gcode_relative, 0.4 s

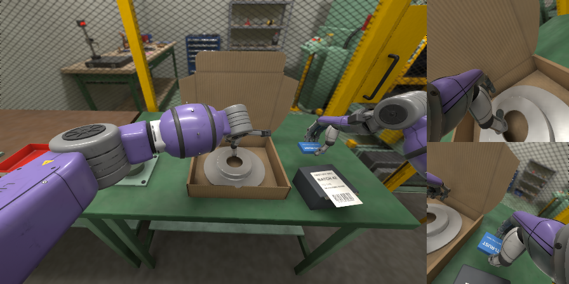R 573 -326 127, 3 20 -98, 100 5 4, 40, tips 15 16 124, 21 71 125, 4 71 125, -13 71 122. L 627 -75 73, 9 -1 -100, -100 3 -10, 27, tips 16 -18 107, 16 -76 107, 6 -44 76, -10 -40 66. Base. Head 0 39. Camera 176 0 461, 78 0 -63, 0 -100 0

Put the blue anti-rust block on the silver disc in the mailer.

T1 G91 G1 X2.3 Y55.9 Z-4.5 A0.0 B0.0 C0.0 S24.8
T2 G91 G1 X-4.4 Y48.3 Z70.9 A-2.4 B-3.8 C-1.5 S26.8
T2 M100 (middle) 0.0 0.0 -1.0
